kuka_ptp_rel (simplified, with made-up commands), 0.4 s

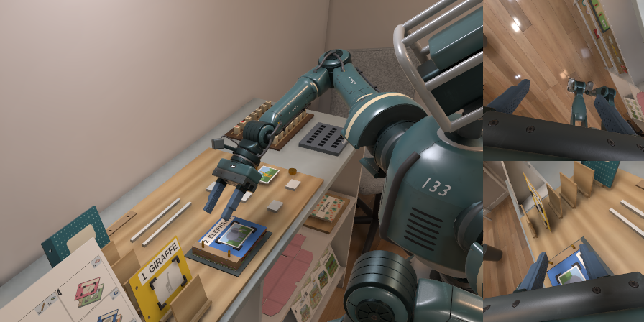R joints 54 102 -73 131 -87 23 4, 393 -310 125, 60 45 -66, 43 -88 -22, 54. L joints 140 67 -123 109 -69 97 -142, 393 339 265, 0 0 -100, 0 -100 0, 110. Torso joints 356. Base. Camera 633 662 827, -25 -83 -49, -96 28 2

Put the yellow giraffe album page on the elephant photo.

R: PTP_REL {A1 18.83, A2 -2.29, A3 -22.15, A4 -5.35, A5 47.62, A6 -7.68, A7 -51.22}
R: GRIP(29.7)
